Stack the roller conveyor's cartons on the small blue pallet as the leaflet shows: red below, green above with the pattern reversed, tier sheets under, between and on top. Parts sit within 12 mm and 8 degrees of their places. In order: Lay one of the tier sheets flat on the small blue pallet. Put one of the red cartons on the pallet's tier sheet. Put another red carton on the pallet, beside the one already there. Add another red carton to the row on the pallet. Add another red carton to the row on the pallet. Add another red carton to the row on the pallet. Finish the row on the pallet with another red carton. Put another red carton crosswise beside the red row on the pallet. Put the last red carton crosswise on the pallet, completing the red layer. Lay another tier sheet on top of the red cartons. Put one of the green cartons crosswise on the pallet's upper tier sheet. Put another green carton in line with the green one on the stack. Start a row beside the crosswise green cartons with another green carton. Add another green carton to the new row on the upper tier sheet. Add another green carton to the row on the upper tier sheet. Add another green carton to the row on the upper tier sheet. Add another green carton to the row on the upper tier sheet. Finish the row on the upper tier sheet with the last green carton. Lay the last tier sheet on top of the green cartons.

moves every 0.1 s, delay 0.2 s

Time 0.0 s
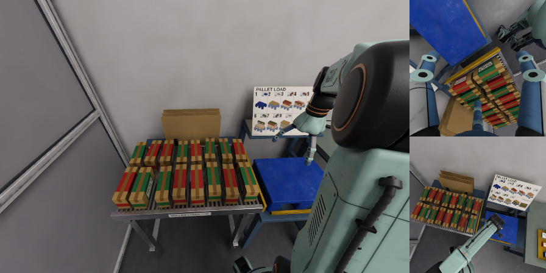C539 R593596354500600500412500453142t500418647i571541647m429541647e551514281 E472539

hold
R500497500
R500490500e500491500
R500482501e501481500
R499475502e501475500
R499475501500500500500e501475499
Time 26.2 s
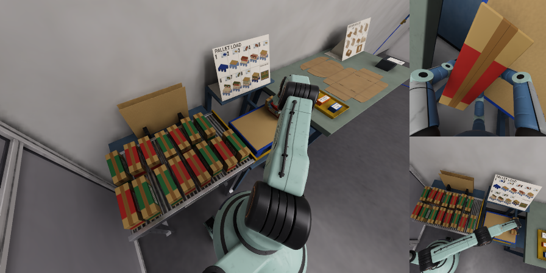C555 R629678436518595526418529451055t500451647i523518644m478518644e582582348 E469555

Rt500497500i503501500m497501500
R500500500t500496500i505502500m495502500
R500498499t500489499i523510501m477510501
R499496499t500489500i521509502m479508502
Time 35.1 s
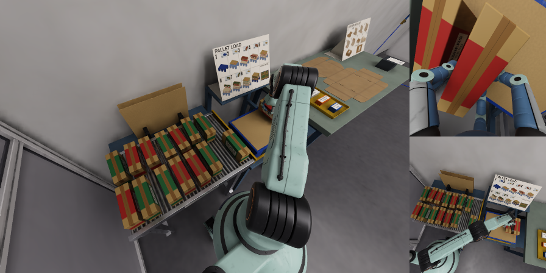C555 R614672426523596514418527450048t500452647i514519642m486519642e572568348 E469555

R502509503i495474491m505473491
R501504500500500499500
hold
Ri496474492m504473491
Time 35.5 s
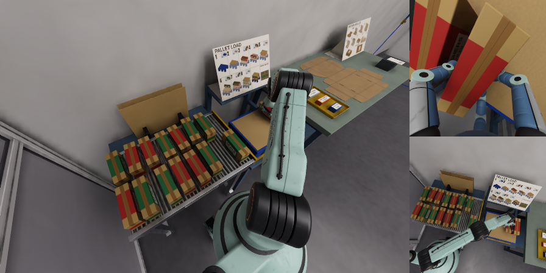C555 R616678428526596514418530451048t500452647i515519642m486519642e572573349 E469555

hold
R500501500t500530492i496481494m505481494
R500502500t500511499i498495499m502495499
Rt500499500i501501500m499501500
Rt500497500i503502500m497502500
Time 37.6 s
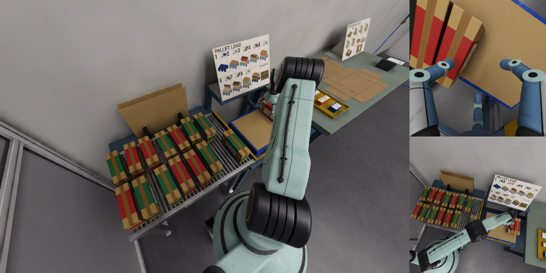C555 R606664420518598509416520450091t500446646i546527646m454527646e569557344 E469555

R449492458498499503500
R450492457497499504500
R450492457497500504500
R449494457498500503500
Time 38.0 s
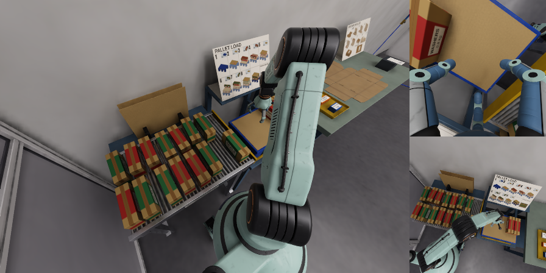C555 R584659401514599508416516449091t500446646i546527646m454527646e557538334 E469555

R449496457498499503500
R449497457497500503500
R448498457498500503500
R449500458498500503500
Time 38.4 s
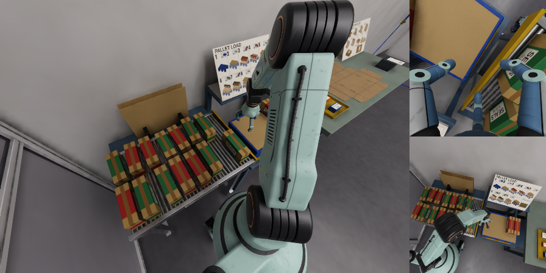C555 R562656383510599506416512448091t500446646i546527646m454527646e547527324 E469555

R449501458498499503500
R449501458498499503500
R449501457498500503500
R449501457498500503500
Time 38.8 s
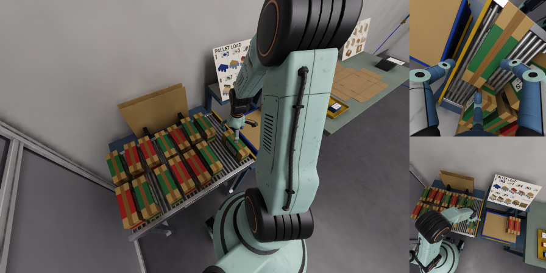C555 R540656364507600504415508447091t500446646i546527646m454527646e537520314 E469555

R448501457
R447502457498499503500
R448502457
R449501458498500503500
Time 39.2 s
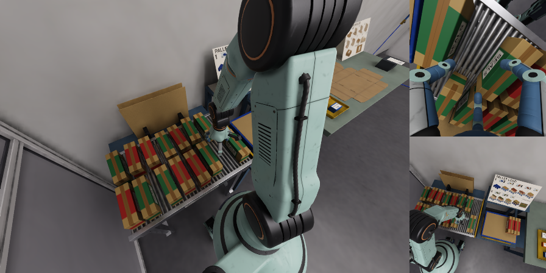C555 R518656345505600502415505447091t500446646i546527646m454527646e528516305 E469555

R451501460498500503500
R462501469
R475501479499500502500
R487500490499500502500
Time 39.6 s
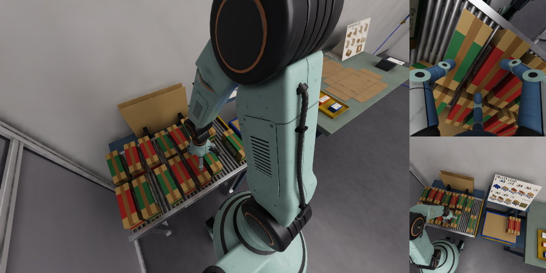C555 R496656327502600501415502447091t500446646i546527646m454527646e519515298 E469555

R496500497
hold
hold
R499509500499500500500t500498500i500499500m500499500
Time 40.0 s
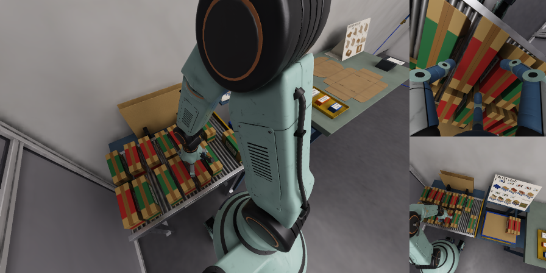C555 R490656322500600500415500447091t500446646i546527646m454527646e517515296 E469555

R499519500t500501500i495497500m505496500
R499524500t500500501i500500501m500500501
R500525500t500506500i495497500m505497500
R500523500t500512500i496497500m504497500
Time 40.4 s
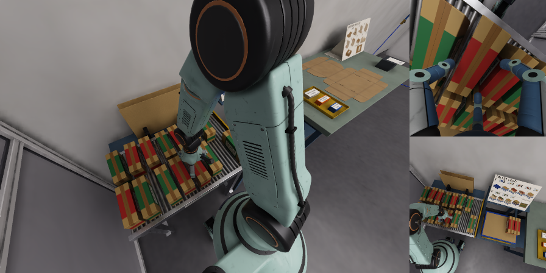C555 R489660322500600499415500447090t500446646i545526646m455526646e514518299 E469555

R500520500m505497500
R500512499500499500500t500506499i491495499m509496499
Rt500517497i477487494m523487494
Rt500529492i465480486m535480486
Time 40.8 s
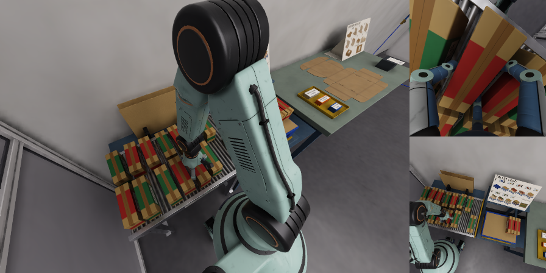C555 R489670322500600499415500447079t500452647i541523646m459523646e507524306 E469555

Rt500532491i470480487m531480486
Rt500540487i476477487m526478486
Ri486477491m517477490
Rt500537489i487475491m515476490
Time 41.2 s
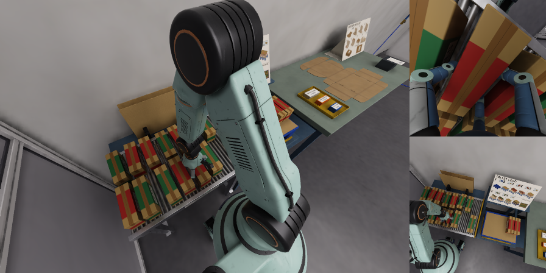C555 R490671321501600499416500446054t500452646i520520642m478520643e507525306 E469555

Ri488474491m514475490
hold
R500501500t500538488i489474490m512474490
R500499500i490473490m511474490
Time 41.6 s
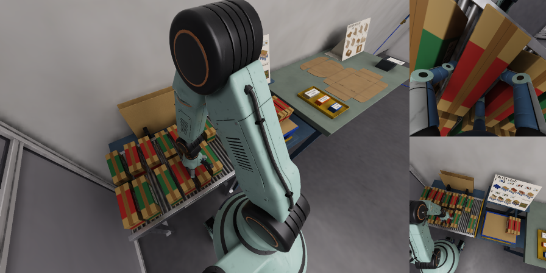C555 R489671321501600499416500446053t500452646i520520643m479519643e507525306 E469555

R500493500i491473490
R500484500i492473490m510474490
R500472500i493473491m509474491
R501465500i494473491m508473491
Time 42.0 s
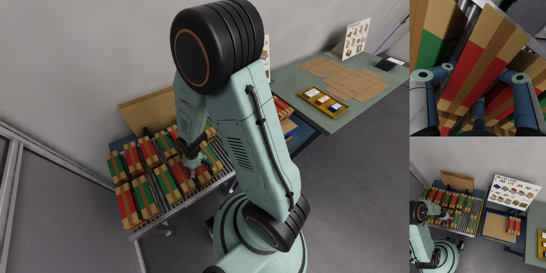C555 R490670321500600499416500446053t500452646i521519644m479519644e507524306 E469555

R501460501i494472491m507473491
R503460503i495472491m506473491
R509463508i496473492m505472492
R517466515
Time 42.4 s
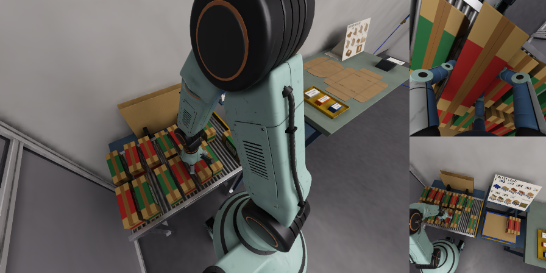C555 R490659321500600499416499446054t500451646i521518644m479518644e517515296 E469555

R529475526501501499500
R539485535
R545493539501500498500
R546497541501500498500
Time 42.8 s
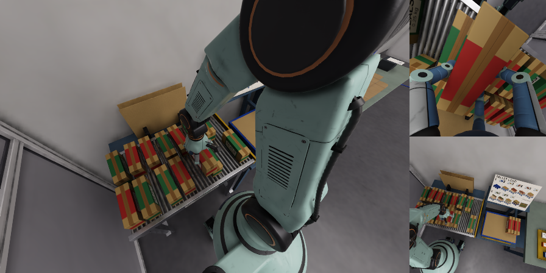C555 R497643328500600499416499446054t500450646i522517644m479517644e528510288 E469555

R546499541501501498500
R546500540502501497500
R546500540
R547499541
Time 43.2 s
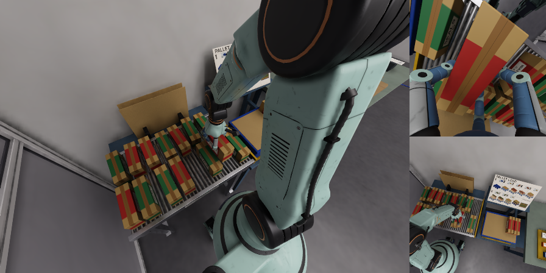C555 R517642345500600499415500447054t500450647i522517644m479517644e533511294 E469555

R547499541502500498500
R546499541502501497500
R546500541
R546501541502500497500
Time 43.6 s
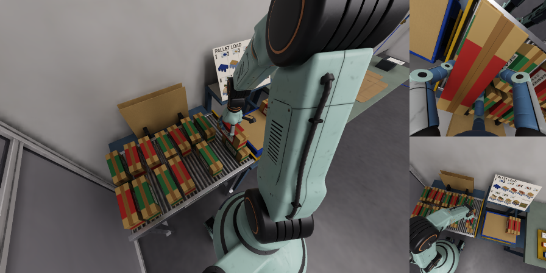C555 R534643360501600500415501447054t500450647i522517644m479517644e538515304 E469555

R546504540502500497500
R545509539503500496500
R543516539504500495500
R542521538504501494500
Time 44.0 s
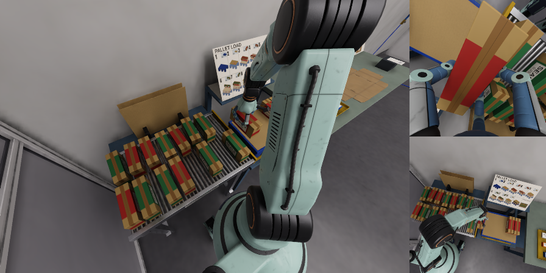C555 R557644380504600502415504448054t500450647i522517644m479517644e546521316 E469555

R540525536504501494500
R540527535505500493500
R539528534505500493500
R539528535505500493500
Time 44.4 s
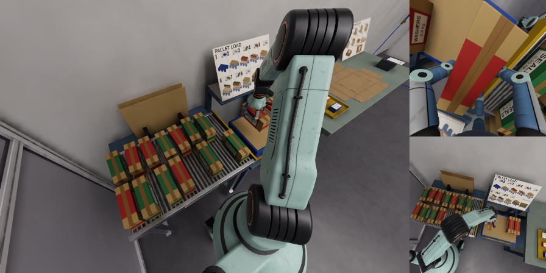C555 R573652394509599505415511449054t500450647i522517644m479517644e554533330 E469555

R537527534504500493500
R534525531504500494500
R525518523504500495500m504473491
R515510514503500496500
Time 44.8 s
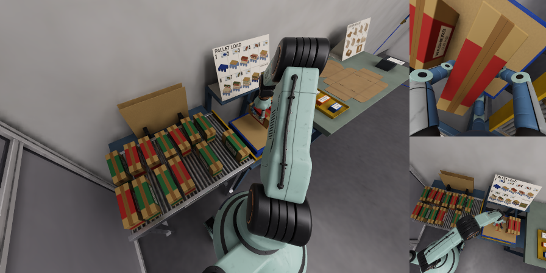C555 R592666411519598510416521449054t500450647i522517644m479517644e561548341 E469555

R507503507
hold
hold
hold
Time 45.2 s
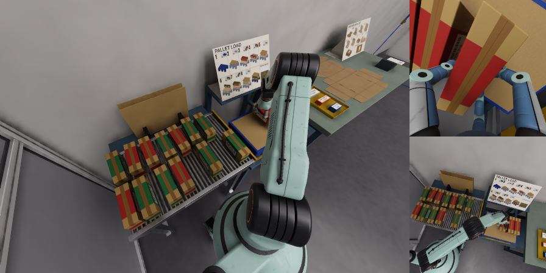C555 R600673418523597513417526450054t500450647i522517644m479517644e565557345 E469555

R501504503501500499500
R504511506502501498500
R504512505
R502508503
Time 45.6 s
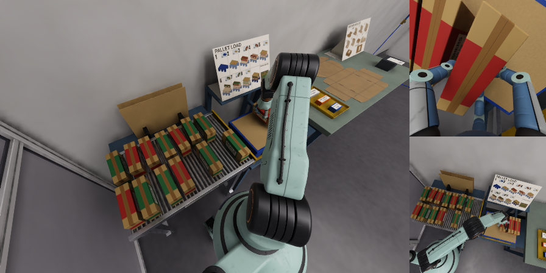C555 R601673419523596514418527450054t500450647i522517644m479517644e565558346 E469555

R501503501
hold
hold
R500502499500500500500t500531492i494482494m504481494
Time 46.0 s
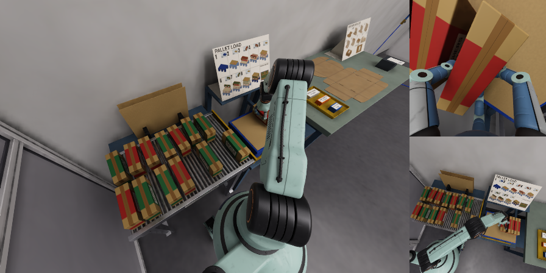C555 R602678420524596515417528451054t500450647i522517644m479517644e566562347 E469555

Rt500511499i498495499m502495499
Rt500499500i501501500m499501500
Rt500497500i503502500m497502500
R500499499t500496500i505502501m495502501
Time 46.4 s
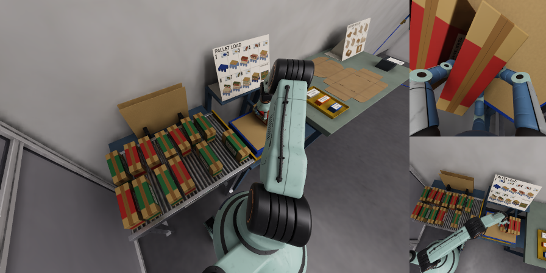C555 R602678421524596515417528451054t500449646i521517643m479517644e566563348 E469555

R499496499t500489500i523510502m476511502
R498491499499500501500t500489500i522509503m478509502
R498488500498500503500t500491500
R501487501497500505500m492502500
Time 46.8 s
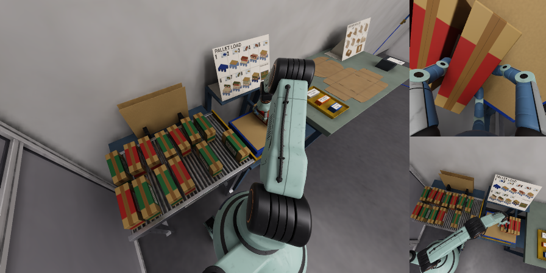C555 R602677420524596514417528451080t500438647i534523646m466523646e566562347 E469555

R504487502496500507500i503501500
R506487504495500508500t500499499i502500500
R506487504495500509500t500507500i498498500m502498500
R497488500496500506500t500513500i492495500m508494500
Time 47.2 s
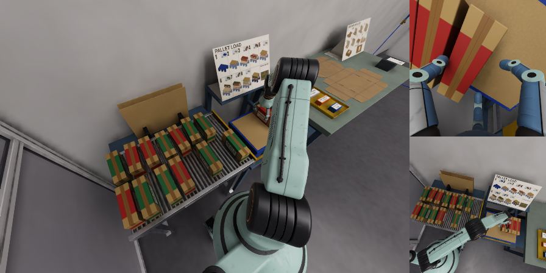C555 R602672420516598509415518450099t500434647i545527647m454527646e568561346 E469555

R483488493t500514500i490494499m510494499
R465483486500499501500t500506500i504502500m497502500
R451479481500499501500
R443481477499500501500
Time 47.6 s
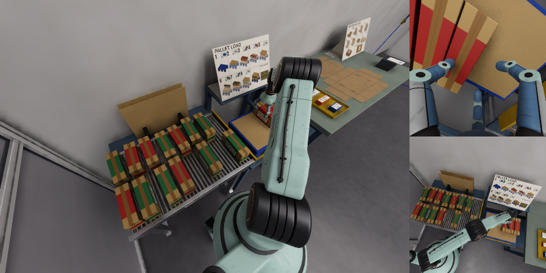C555 R598666419509599505414510449079t500447647i538522646m461522646e569561346 E469555

R440485476498499502500t500499500i503502500
R439489476
R438492476498499502500
R437494475
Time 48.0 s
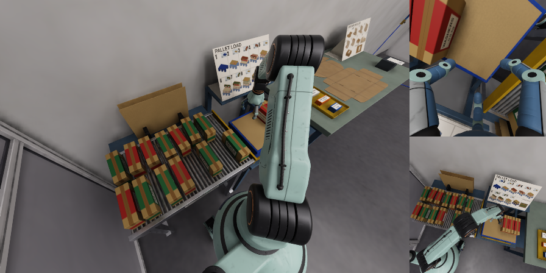C555 R577659411508600505415509448091t500446647i547527647m454527647e556545340 E469555

R438495475499499502500
R439496476499499502500
R439498476498500502500
R438500475498500502500
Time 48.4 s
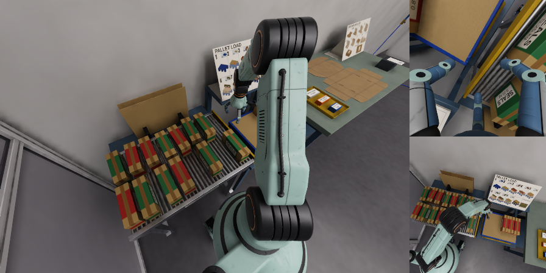C555 R547656399506600504416507447092t500446647i547527647m454527646e543535333 E469555

R439501476499499502500
R438501476499499502500
R438501475
R439501476499500502500
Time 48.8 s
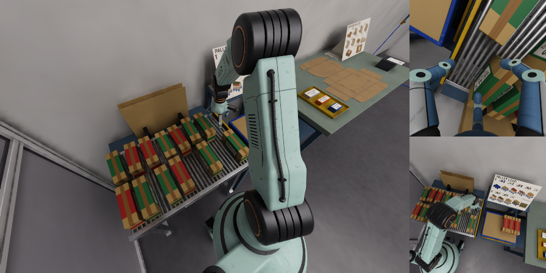C555 R523656389504600502416505446092t500446647i547527647m454527646e531531327 E469555

R438501476499499502500
R439501476499499502500
R438501475
R439501476499500502500
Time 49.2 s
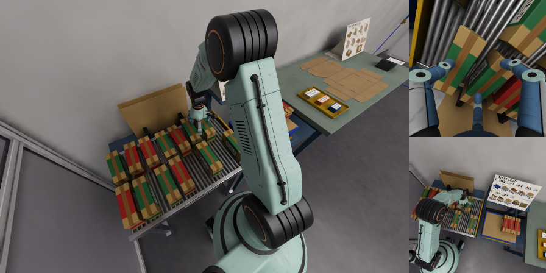C555 R493656377503600501416503445092t500446647i547527647m454527646e518531322 E469555

R443501478498499502500
R457501483
R472501488
R487501494
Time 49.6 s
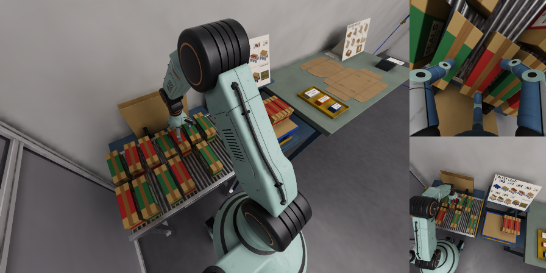C555 R468656367501600500417501445092t500446647i547527647m454527646e507533318 E469555

R496500499500500501500
hold
hold
R500509500
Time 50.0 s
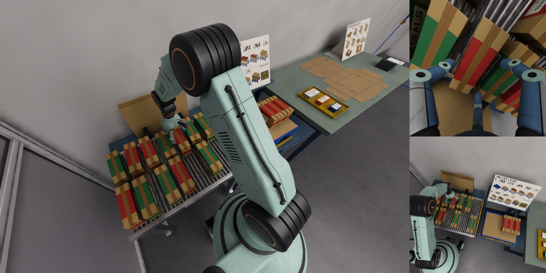C555 R462657365500600500417500445092t500446647i547527647m454527646e503534317 E469555

R500518500500500501500
R500523500
R501525500t500506500i495497500m505497500
R500524500t500512500i490494500m510494500
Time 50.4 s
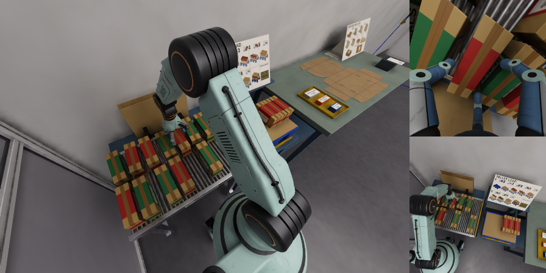C555 R462662365500600500417499445092t500446647i547527647m454527646e502536318 E469555

R500520500t500512500i490494500m510494500
R500512500t500507499i491495499m509495499
Rt500518496i480487494m521487494
Rt500530492i468479487m532479487
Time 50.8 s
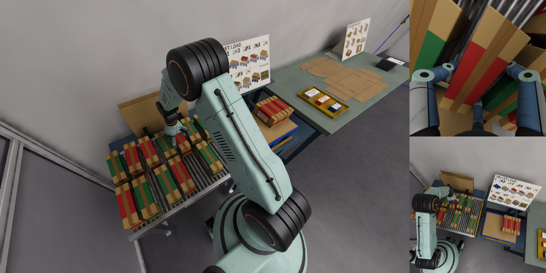C555 R462671365499600500417499445075t500453647i538523647m462524647e499542322 E469555

Rt500532490i469478486m531478486
Rt500539487i474476486m526475486
Ri483475489m518475489
Rt500537488i485474489m515474489
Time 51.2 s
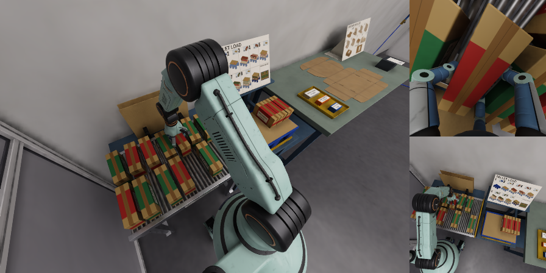C555 R462671365500600500417500445056t500454646i523521644m477522643e499542322 E469555

Ri486474489m514473489
hold
Ri487473490m513473490
R500499500
R500492500i489472490m511472490
R501482500
R500470501i490472490m510472490
R500464500t500539487i491473490m509472490
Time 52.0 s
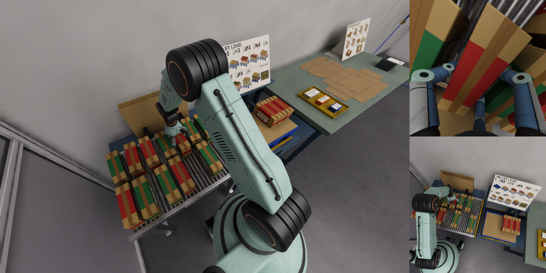C555 R462670365500600500417500445055t500453647i522520644m478520644e499542322 E469555

R500459500i492473491m508472491
R502458500i493473491m507472491
R509461503501500499500
R519465507i494472491m506472491
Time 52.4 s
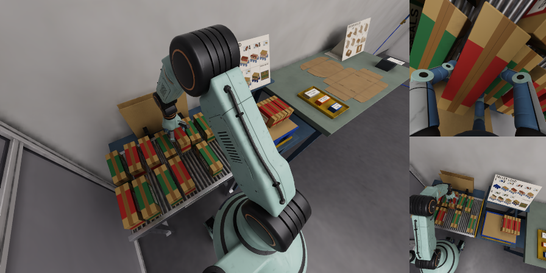C555 R462657365499600500417499445055t500452647i523518644m478519644e504534317 E469555

R536476513501500498500
R551487518501500496500
R558495521502501496500
R558498521502501496500
